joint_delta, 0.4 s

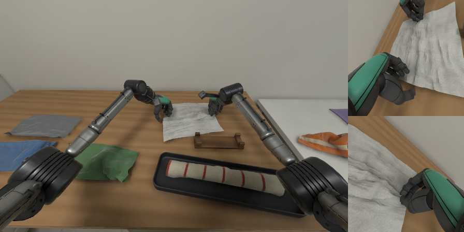R joints 53 18 -31 65 23 -66 20, 684 -195 874, 1 0 -100, 100 0 1, 0, tips 16 42 123, 22 55 125, 4 55 125, -13 50 122, -27 52 109. L joints 58 14 -40 65 52 -68 -20, 635 49 896, 1 -1 -100, -68 74 -1, 39, tips 15 -20 124, 21 -74 125, 4 -74 125, -13 -75 122, -28 -77 109. Torso joints 274. Base. Head 0 35. Camera 128 0 1337, 76 0 -65, 0 -100 0

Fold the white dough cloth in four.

R500498499493500503498501t502517493i499489496m500495498r500500500l500500500 L542476510403594465307501t500500500i500500500m499500500l500500500 B500500500 E500500
